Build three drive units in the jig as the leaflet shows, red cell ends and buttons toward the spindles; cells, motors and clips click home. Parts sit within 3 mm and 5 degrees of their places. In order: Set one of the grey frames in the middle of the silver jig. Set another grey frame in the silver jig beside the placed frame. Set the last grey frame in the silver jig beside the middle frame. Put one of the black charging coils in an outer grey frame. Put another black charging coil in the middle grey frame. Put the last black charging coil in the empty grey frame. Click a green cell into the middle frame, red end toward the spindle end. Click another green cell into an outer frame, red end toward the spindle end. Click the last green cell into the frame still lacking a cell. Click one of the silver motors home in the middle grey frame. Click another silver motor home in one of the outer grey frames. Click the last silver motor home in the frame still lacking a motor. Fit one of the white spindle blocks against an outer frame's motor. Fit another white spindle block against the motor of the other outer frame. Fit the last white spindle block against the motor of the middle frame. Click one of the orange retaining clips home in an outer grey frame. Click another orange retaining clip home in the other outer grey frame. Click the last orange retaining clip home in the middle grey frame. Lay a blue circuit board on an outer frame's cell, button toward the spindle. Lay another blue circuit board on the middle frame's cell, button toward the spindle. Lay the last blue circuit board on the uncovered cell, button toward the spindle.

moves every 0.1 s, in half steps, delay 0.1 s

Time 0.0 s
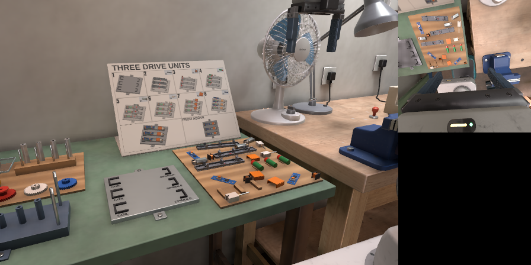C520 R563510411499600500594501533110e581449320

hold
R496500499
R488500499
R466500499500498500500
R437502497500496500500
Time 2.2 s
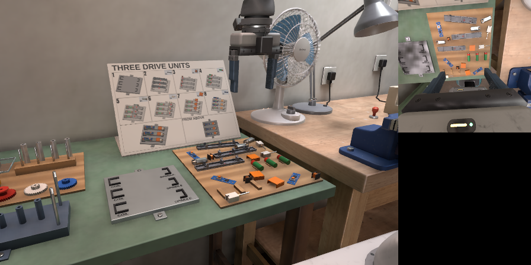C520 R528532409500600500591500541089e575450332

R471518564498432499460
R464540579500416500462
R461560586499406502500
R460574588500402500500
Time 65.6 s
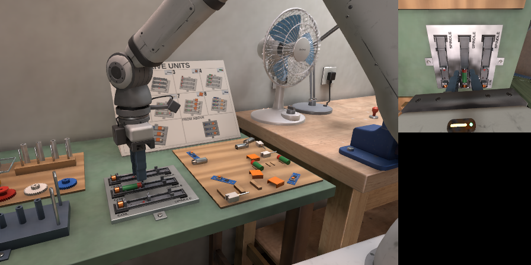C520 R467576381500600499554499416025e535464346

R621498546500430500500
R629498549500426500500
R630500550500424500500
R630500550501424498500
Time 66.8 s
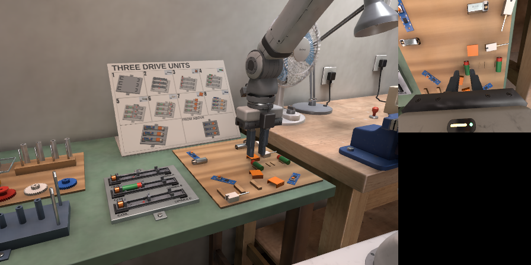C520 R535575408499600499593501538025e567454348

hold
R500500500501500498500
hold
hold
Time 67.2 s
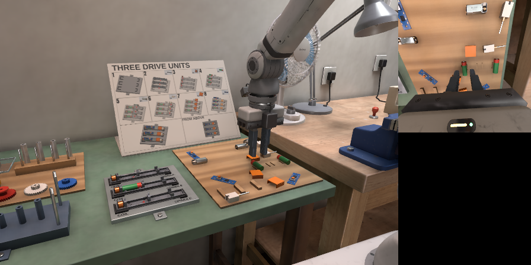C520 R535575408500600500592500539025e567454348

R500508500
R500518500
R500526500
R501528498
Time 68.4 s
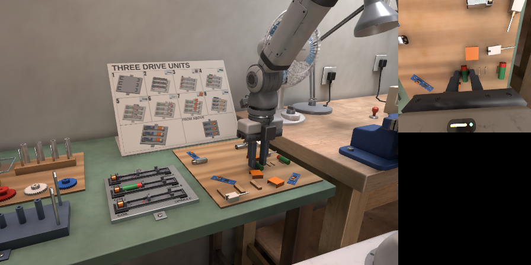C520 R535583408500600501592500538025e565456353

hold
hold
hold
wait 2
R500494500
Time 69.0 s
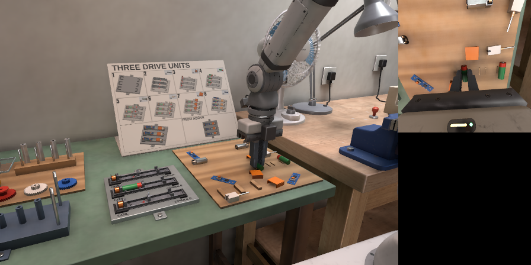C520 R535583408500600501592500538013e565456353

R498484499
R497468498500502500500
R492458494500506500500
R471462482500518500500
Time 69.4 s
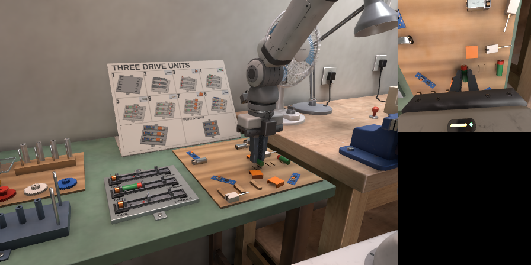C520 R535579408500600501593500537013e566455350

R446476468500534497500
R418490452500550497500
R398498439501562498500
R389500431503570500500
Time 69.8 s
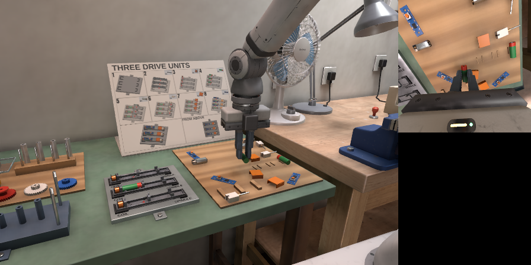C520 R519574398502600501600498503013e562454344

R384500431503572500500
R384500431503572500500
R384500431503572500500
R385500429502572501500
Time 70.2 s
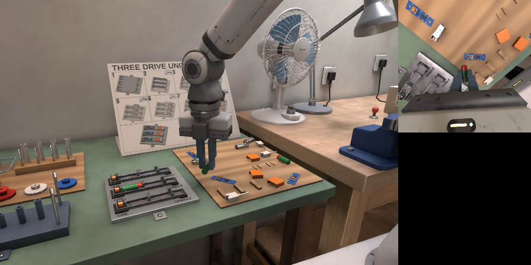C520 R498574385505600502591497458013e554455342

R385500429503572502500
R387500433504570501500
R395502436503564500500
R417504451503552500500
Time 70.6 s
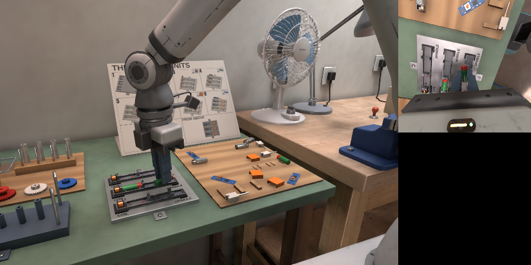C520 R474574370506600502559498419013e541460340

R443506466502536501500
R471508482502520501500
R488508493
hold
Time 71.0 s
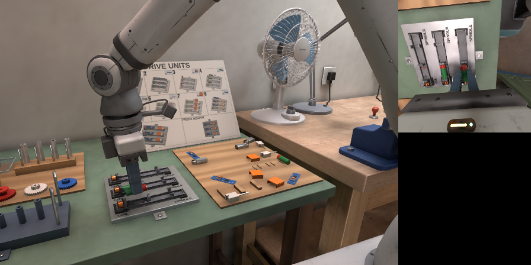C520 R464576364507600502539499408013e532464338

hold
hold
R502504501
R502510501
R502510501
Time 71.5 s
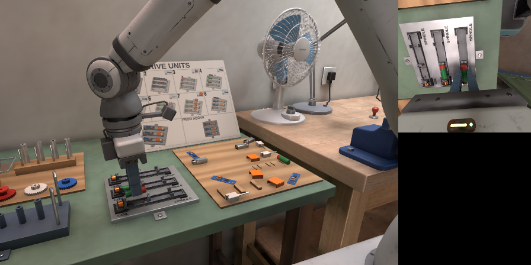C520 R464577364507600502539499408013e531464338

R502508501
R500504500
R498502499
R498504499499500504500
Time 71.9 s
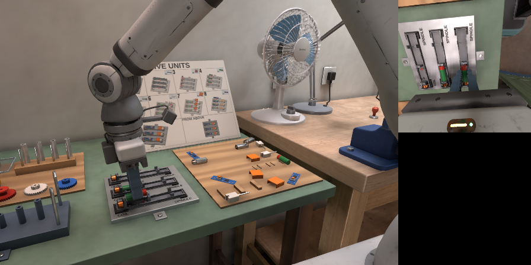C520 R464578364507600502539499408013e531465338

R500508500497500508500
R502510501495500509500
R502512501497500508500
R501514498498500506500
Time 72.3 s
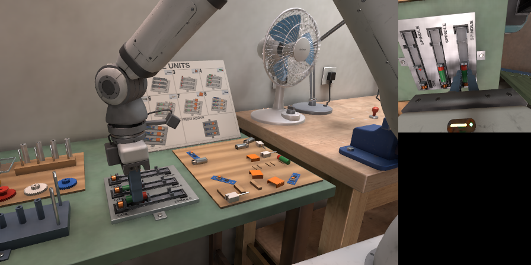C520 R464580364501600500539499408013e532464339

R501518498
R501522498
R501522498
R501518498
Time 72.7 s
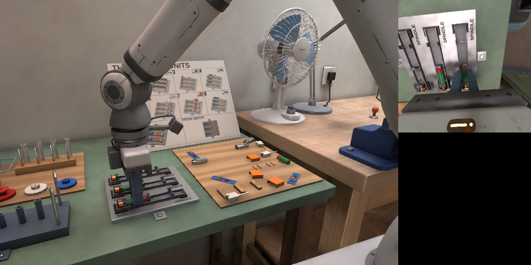C520 R464582364500600500539500408013e531464340

R501516498
R501506498
R501496498
R501494498
hold
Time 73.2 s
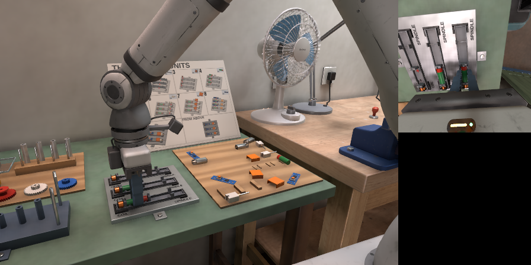C520 R464582364500600500539500408013e532464339

hold
hold
R500502500
R500504500500500500512
R500504500
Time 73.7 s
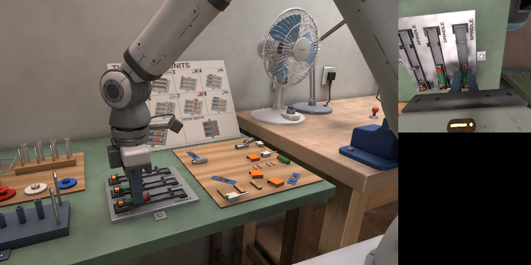C520 R464582364500600500539500408013e532464339

hold
hold
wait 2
R500492500
R502484501
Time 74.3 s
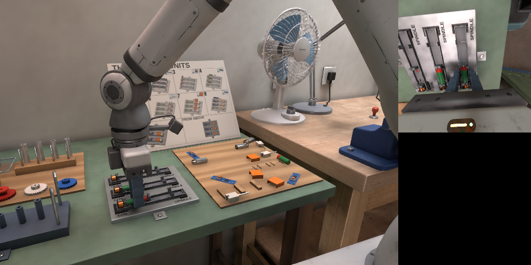C520 R464582364500600500539500408025e531464339

R503474502500498500500
R512468507501494498500
R534474519501484498500
R560486534500472500500
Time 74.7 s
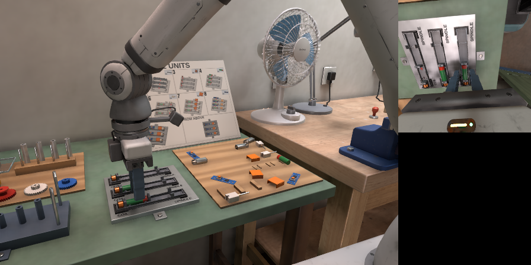C520 R465577365500600500541500409025e534463339

R588496550498458499500
R606500559498448499500
R615500564500444500500
R617500565500444500500
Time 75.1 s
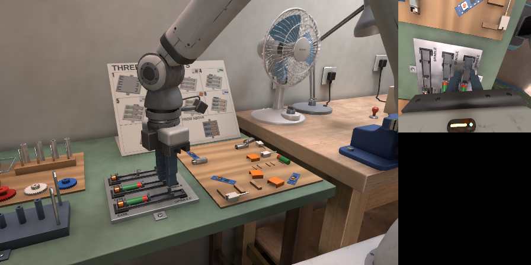C520 R482575374500600499565499424025e545458341

R617500565501444498500
R617500565501444498500
R618498566501442498500
R618498566501442498500
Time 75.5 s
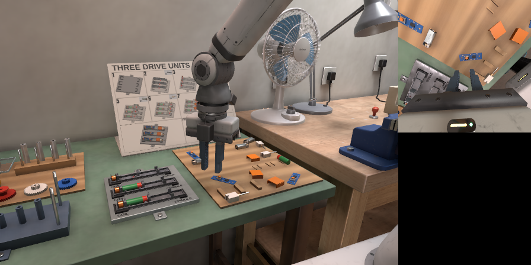C520 R509575390500600500592500461025e560454343

R618500566501444498500
R617500565500444497500
R615500567500442497500
R614500565501444498500
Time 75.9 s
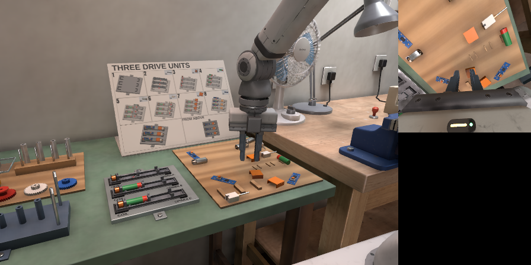C520 R534575404499600500600501502025e569453346

R603500557501452498500
R584500548501460498500
R556500533501472498500
R529500518501486498500
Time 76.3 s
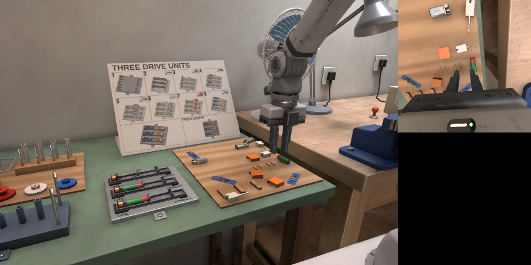C520 R552575415499600500595501532025e573454349

hold
hold
R500500503
hold
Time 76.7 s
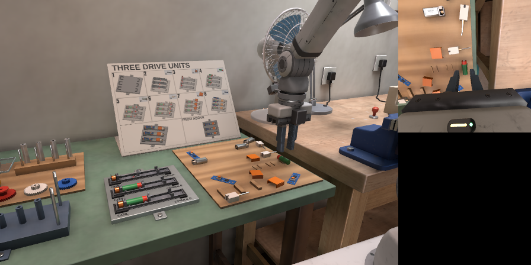C520 R556575417499600501592500538025e574454350

hold
hold
R500508500
R499518502
R499524502
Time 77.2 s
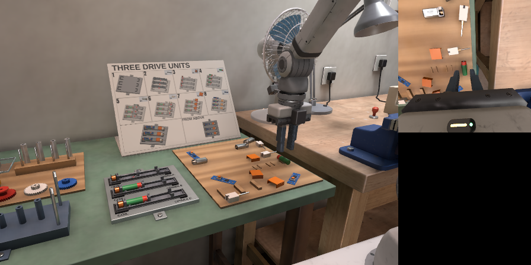C520 R556576417500600501592500538025e574454351

R499526502
R500524500
R500518500
R500512500
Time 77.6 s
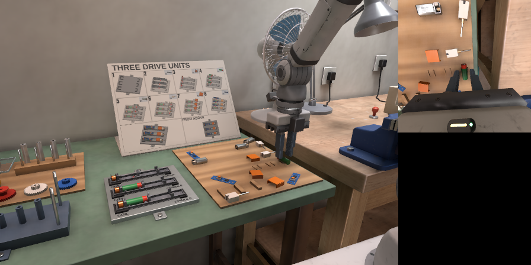C520 R556581417500600501592500538025e573455355

R500508500
hold
hold
R500498500500500500475
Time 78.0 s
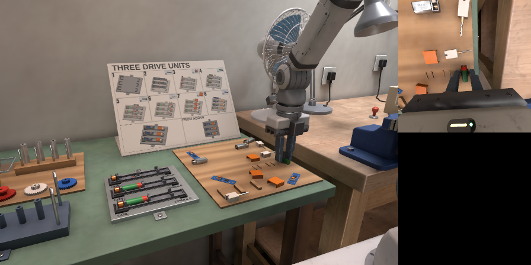C520 R556583417500600501592500538025e572456356

hold
hold
hold
hold
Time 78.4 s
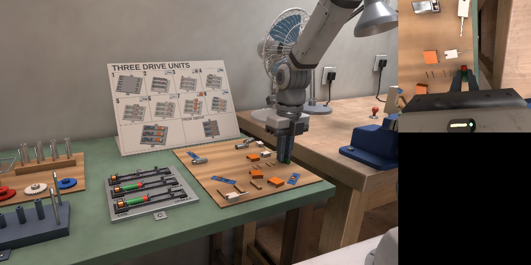C520 R556583417500600501592500538013e572456356

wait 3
R500492500
R498482499
R497466498500502500500
R486456495500506500500
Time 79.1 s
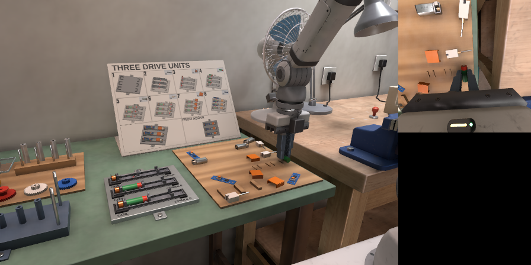C520 R556581417500600501593500538013e573455355

R459464491500518500500
R428480482500530500500
R396492475501544498500
R375496469501554498500
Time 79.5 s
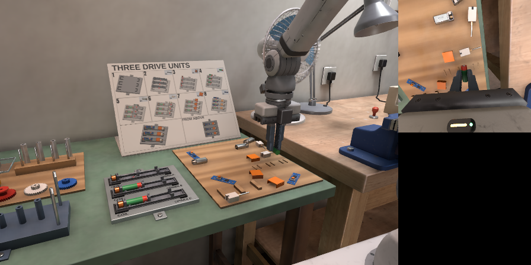C520 R545574414500600501598499522013e571454349

R365500466501558498500
R362502466500560500500
R362502466502560501500
R362500466503560500500
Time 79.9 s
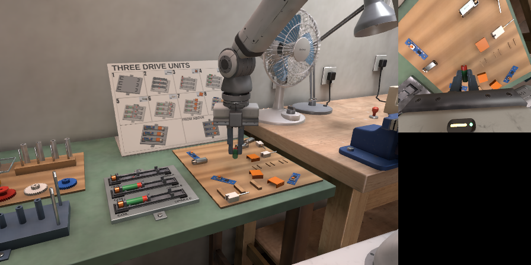C520 R516574407503600501598497479013e560456350

R362500466503560500500
R362500466504560501500
R362502466504560501500
R362502466504560501500
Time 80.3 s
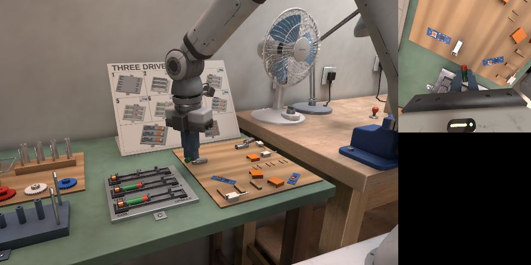C520 R487574400505600502580497440013e546461351

R363502467503560502500
R372500469503556502500
R398504474503544500500
R428508482503532500500
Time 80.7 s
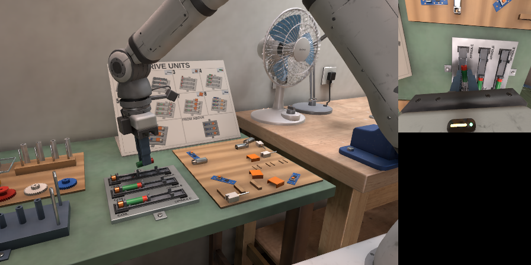C520 R460574393506600502548499413013e529470352

R461510492502518501500
R486508499
R497506500
hold
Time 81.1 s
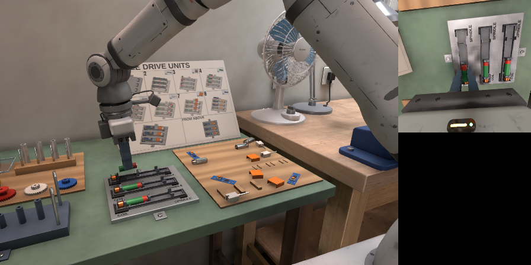C520 R453576391507600502538500408013e522475352

R501500498
hold
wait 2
R497504500
R497506500
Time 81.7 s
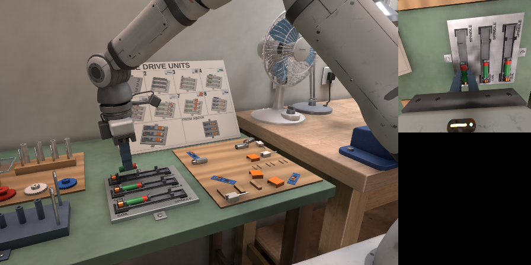C520 R453576391507600502539500408013e522475352

R498508499
R500508500
R498506499
hold
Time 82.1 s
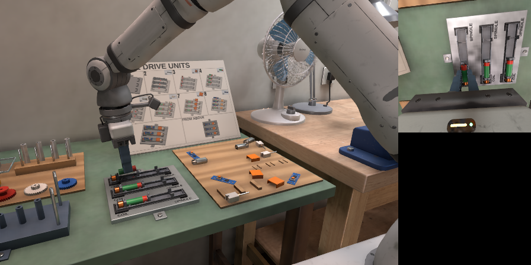C520 R452578391507600502539500408013e521475352

R498502499498500503500
R500506500497500508500
R502512501495500509500
R503512500497500508500
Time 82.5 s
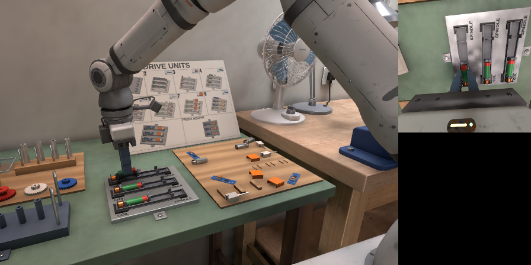C520 R452580391503600500539499408013e522475353

R502516501498500506500
R502518501
R502522501
R500522500
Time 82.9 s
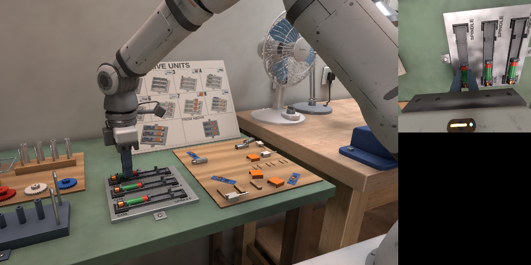C520 R452581391500600500539500408013e522475353

R500518500
R500516500
R501506498
R503496500
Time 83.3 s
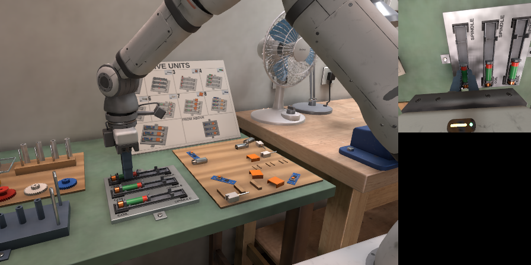C520 R452582391500600500539500408013e522475353

hold
R500496500
hold
hold
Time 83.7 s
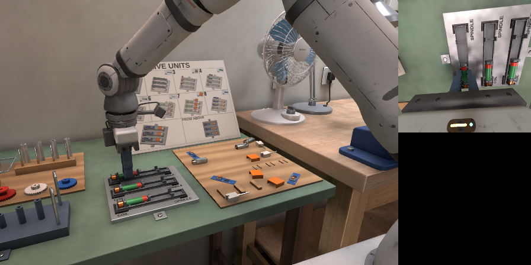C520 R452581391500600499539499408013e523475353

hold
R500502500500500500512
hold
hold
hold
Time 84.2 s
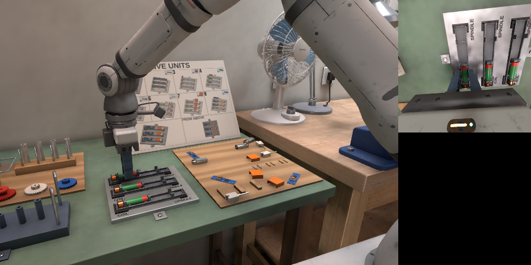C520 R452582391500600499539499408024e522475353

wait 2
R500492500
R502484501
R505474504
R511468509
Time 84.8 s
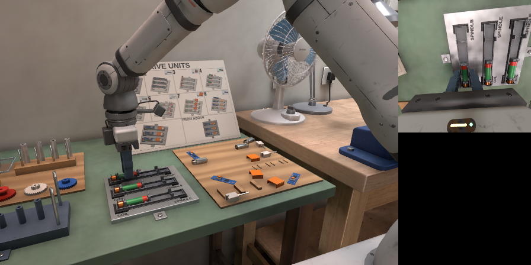C520 R452580391500600499539499408025e524474353

R533474523500498500500
R558488540500494500500
R585498561500492500500
R600500573500490500500
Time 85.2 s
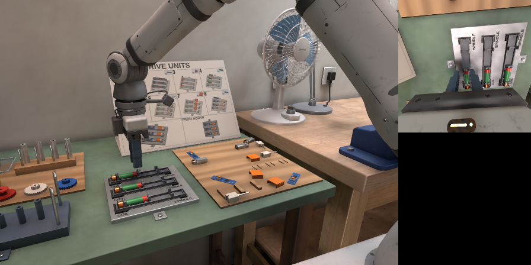C520 R459575396500600499540499409025e528471354

R608498579500490500500
R608498579501490498500
R608500579501490498500
R610500580501488498500
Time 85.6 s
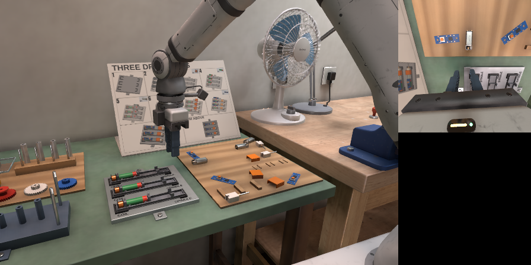C520 R484575414500600500548500412025e542466361

R610500580500488500500
R610498580500490500500
R610500580501490498500
R608500579501490498500
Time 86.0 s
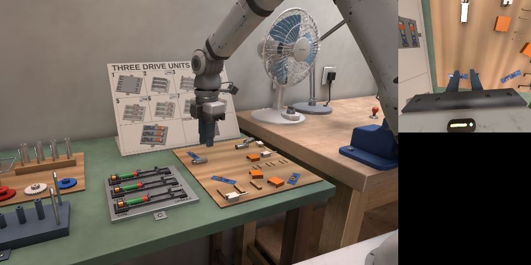C520 R504575429499600499554500416025e550466366

R608500579501490498500
R607498578501490498500
R596500569501490498500
R579500558500492500500
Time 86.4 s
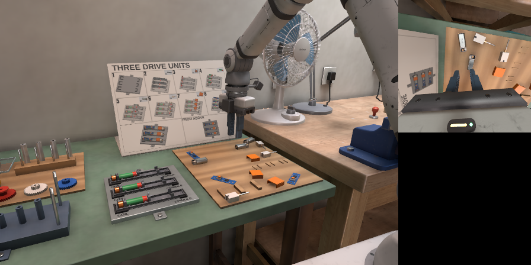C520 R530575448499600500561500421025e561468376

R552500538
R527500518501498498500
R508500506
hold
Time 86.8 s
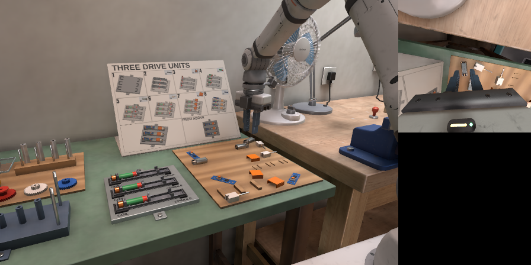C520 R539575455499600500563500423025e564469379

hold
hold
R498508499
R497518498
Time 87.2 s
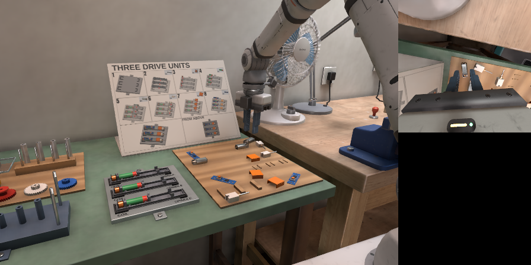C520 R539575455500600500564500423025e564470379

R497526498
R498526499
R498522499
R498518499
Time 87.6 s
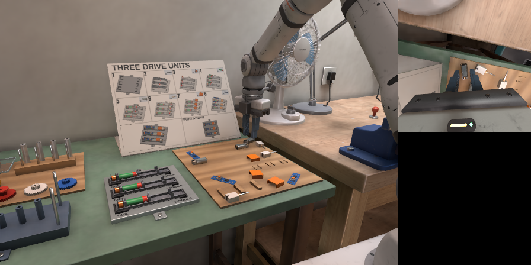C520 R539580455500600500564500423025e563471380

R500512500
R500506500
R500502500
R500500500500498500475
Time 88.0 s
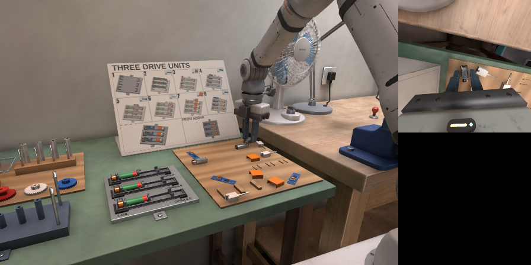C520 R539583455500600500564500423025e562472382

hold
hold
hold
hold
